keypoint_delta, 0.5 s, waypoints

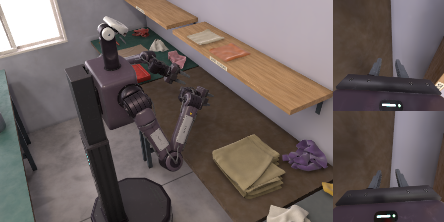R 165 978 1401, 61 56 57, 41 -83 38, 40. L 48 978 1630, 82 56 16, 54 -83 11, 40. Base. Camera 1176, -4 59 80, 100 7 0

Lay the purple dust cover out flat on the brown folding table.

R500500501500501499500501500 L500501501 B500457500
